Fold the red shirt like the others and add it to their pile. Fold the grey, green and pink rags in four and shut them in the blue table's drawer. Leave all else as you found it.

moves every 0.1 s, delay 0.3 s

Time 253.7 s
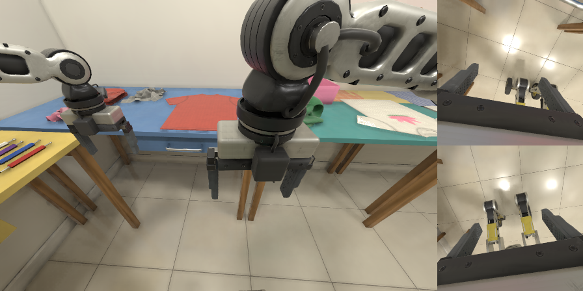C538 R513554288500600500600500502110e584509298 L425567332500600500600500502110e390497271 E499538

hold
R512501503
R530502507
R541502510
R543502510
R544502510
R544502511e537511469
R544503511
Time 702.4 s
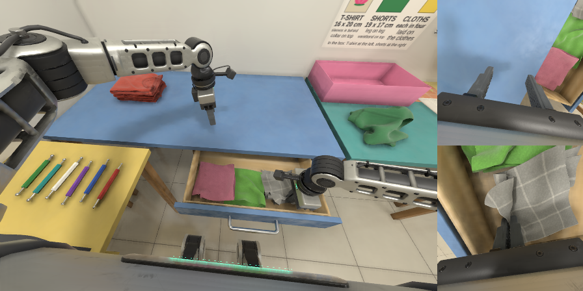C552 R563632293499600502510498600004e620549258 L494590357514599501507500400060e429526314 E505552

R502505493498500499525
R500500493498500500500
R499499494498500500508
R500500495498500500500
R499497495497500500500
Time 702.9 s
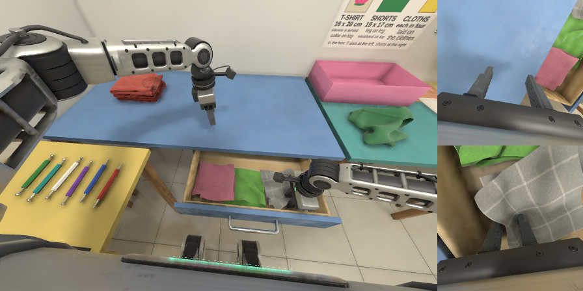C552 R564636293499600501510499600029e620550258 L494590357514599501507500400060e429526314 E505552

R500483497497500501500
R500468500498500501500
R498458499
R494455497499500500497
R486461493
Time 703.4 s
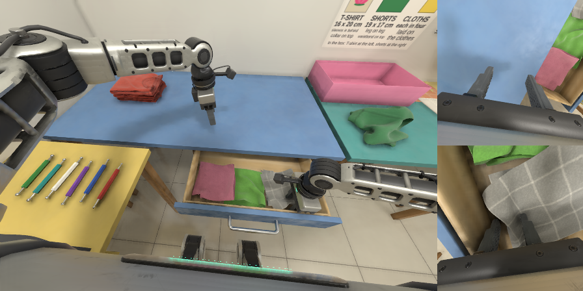C552 R564633290498600496509504599037e620549257 L494590357514599501507500400060e429526314 E505552

R478470490499500500496
R474475488
R476477489498500500500
R486486493
R495495498
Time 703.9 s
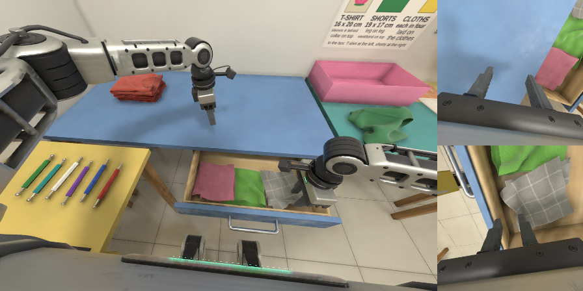C552 R558612288498600495509505599030e622543258 L494590357514599501507500400060e429526314 E505552

hold
hold
R487504488499500500497e494503510
R474507476498500500496
R468508472498500499500
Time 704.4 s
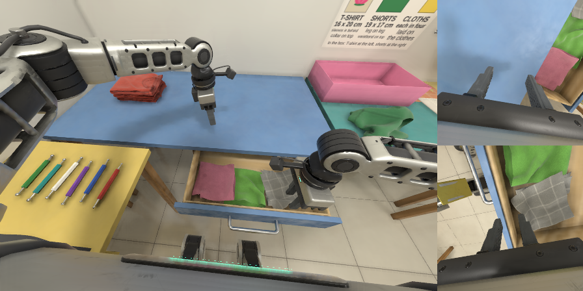C552 R551605285498600493509507599030e619543263 L494590357514599501507500400060e429526314 E505552

R469509472498500499500
R476512479
R482516485
R485518488501500500500
R486520490
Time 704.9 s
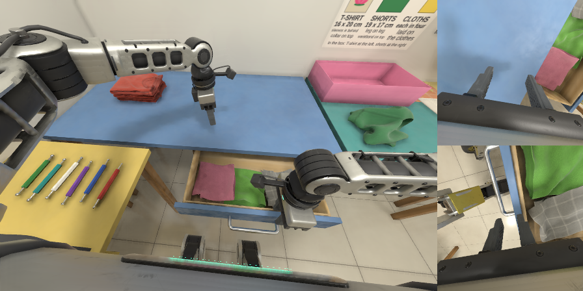C552 R539608274499600491510510599026e611550273 L494590357514599501507500400060e429526314 E505552

R490526494501500500500
R495532498
R497535500501500501500
R497533501502500500500
R499520501501500500500
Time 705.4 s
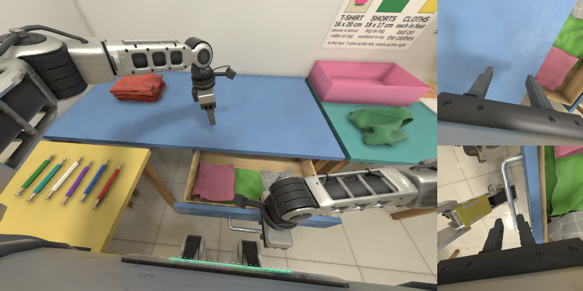C552 R531619268500600492510508599026e603561276 L494590357514599501507500400060e429526314 E505552

R500506500
hold
R500500500500500500493
hold
hold
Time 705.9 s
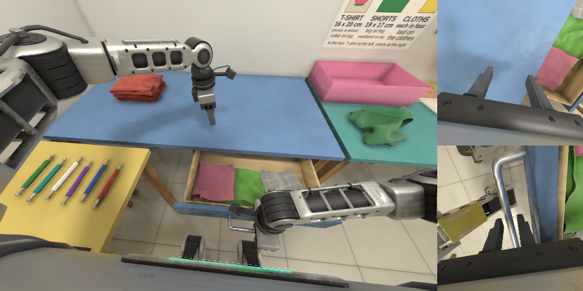C552 R530632268499600493510507599026e601566273 L494590357514599501507500400060e429526314 E505552

R500500500500500500493
hold
R500499499500500500496
hold
R500499499500500500496
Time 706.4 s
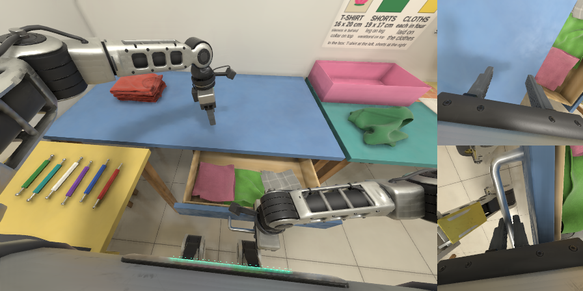C552 R530633268499600493510507599012e601566273 L494590357514599501507500400060e429526314 E505552

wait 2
R500499505501500500500
R500499510502500500500
R501499519504501500500
R502499525505501500500
R502499530508501499500
R503499534511501499500e499493507
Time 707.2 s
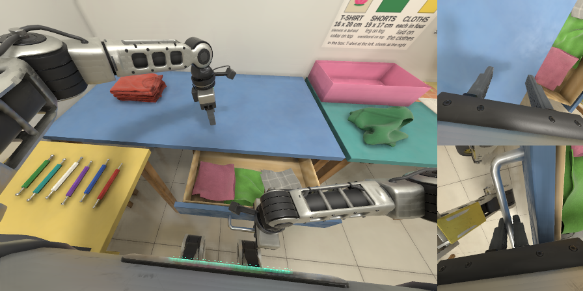C552 R530633269499600494509506599012e601565274 L494590357514599501507500400060e429526314 E505552

R503500536513501499500
R503500537513501499500
R503500537514501498500
R503499537514501498500
R503499537514501499500
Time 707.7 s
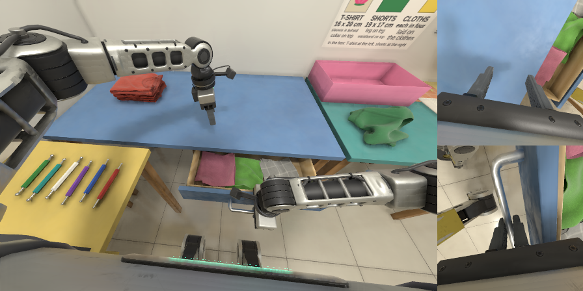C552 R531632284500600509509491599012e601562276 L494590357514599501507500400060e429526314 E505552

R503499537514501499500
R502499534513500499500
R502499533511501499500
R502499530509501499500e496497505
R502499528507501499500e496496506
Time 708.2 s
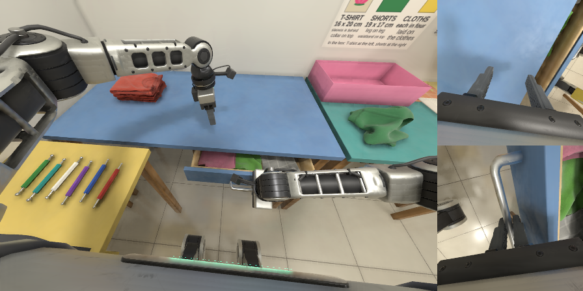C552 R533632304503594533509467594012e601561278 L494590357514599501507500400060e429526314 E505552

R502499525506501500500e497498504
R501499522505500500500e497499503
R501499518e497498504
R501499515
R500499512
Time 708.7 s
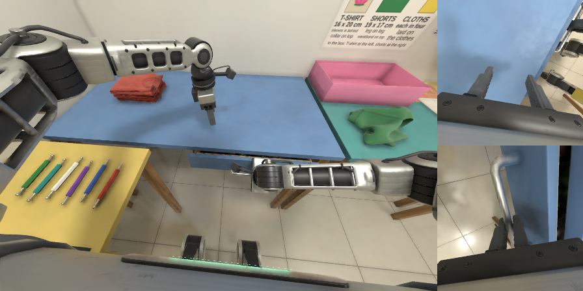C552 R535632320505588547508452588012e599560280 L494590357514599501507500400060e429526314 E505552

R500499509
R500499506
R500499505
hold
hold
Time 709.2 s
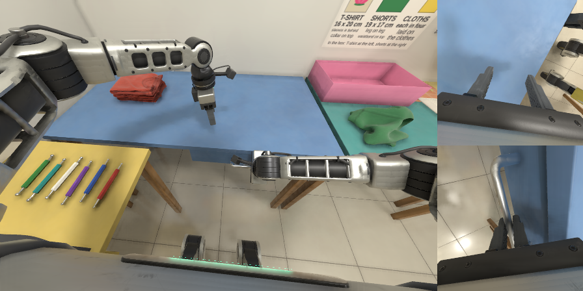C552 R535632327505587549508451587012e598559281 L494590357514599501507500400060e429526314 E505552

hold
R499499502
R500499504
hold
hold
R500499503501501500510 L498497497500499500500
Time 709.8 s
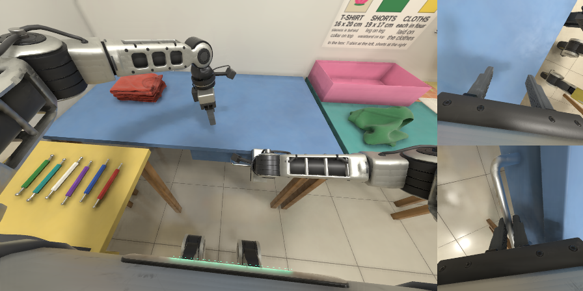C552 R536632329505587549508451587012e598559282 L494590357514599501507500400060e429526314 E505552

R500499502501501500515 L495494493500498500500
R499500500 L494493492500498500500
R500499495 L494493490500497500500
R499484488 L491489484500495500500
R500469481499500500512 L486484477500493500500
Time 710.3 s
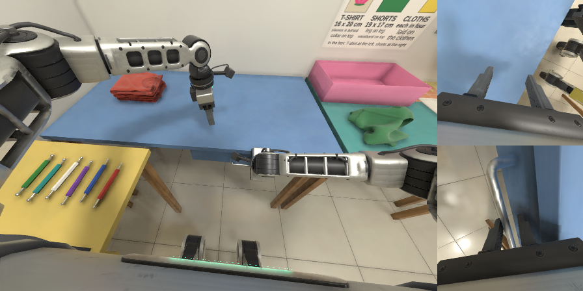C552 R535631329505586550509450586027e598559282 L493588355514599501509500400060e427525313 E505552

R503464475497500500500 L482482472500491500500
R507467472495500500511 L481484470499491500500
R509468471493500501500e516481494 L480485470499491500500
R511469472492500501507e517479493 L480486471499491500504
R515472473491502501500 L480489474499490500500
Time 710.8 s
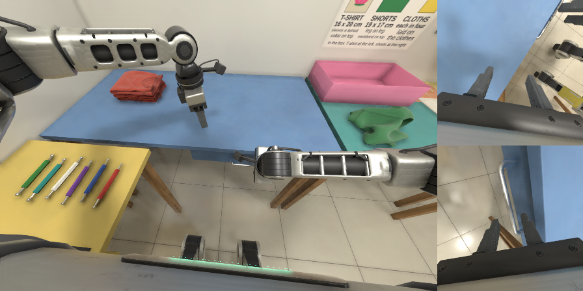C552 R536619320505588548509452587050e602555281 L486581343514599504522501402060e416521310 E505552

R520475475490503501507 L479494477499489500503
R523476477489504501500 L479497479500489501500e477494483
R523475477488504501506 L479497479500490501503
R523475477488504501500 L479496480499490500500
R522478478490503501500 L480496481499490500500
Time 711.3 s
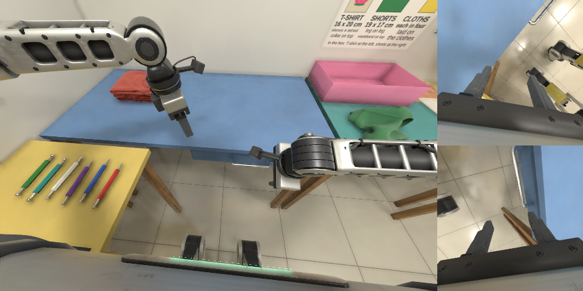C552 R543604307503594535512465593064e611545275 L476576330513599506538500407067e401518301 E505552

R514487486494502501500 L488498488500494500500
R505495495497501500500
R500500500
hold
hold
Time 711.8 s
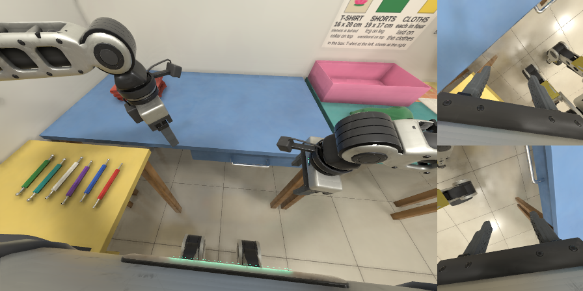C551 R554593296502598518518482597070e621536264 L466574321512599508553500415070e391517293 E505552

hold
L500500500
R501501500
hold
hold
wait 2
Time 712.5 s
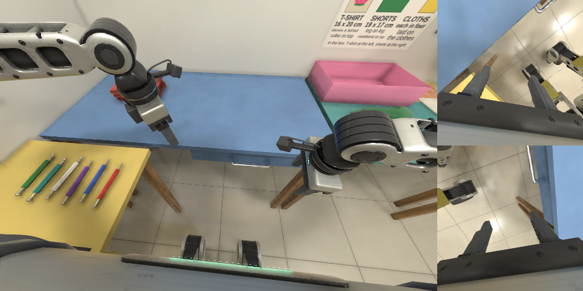C552 R554593296503598517518483597070e620536264 L466574321512599508553500415070e391517293 E505552

hold
hold
hold
hold
hold
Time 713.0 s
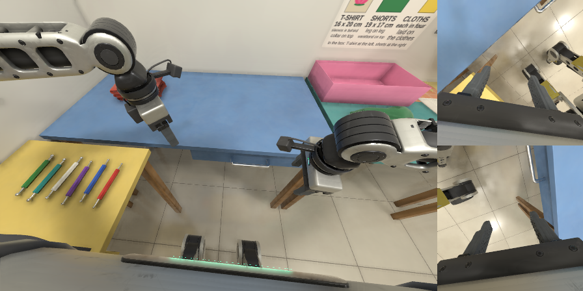C552 R554593296503598517518483597070e621536264 L466574321512599508553500415070e391517293 E505552

hold
hold
hold
hold
hold
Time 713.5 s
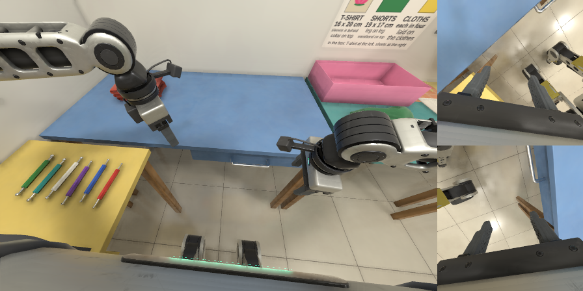C552 R554593296503598517518483597070e621536264 L466574321512599508553500415070e391517293 E505552

done
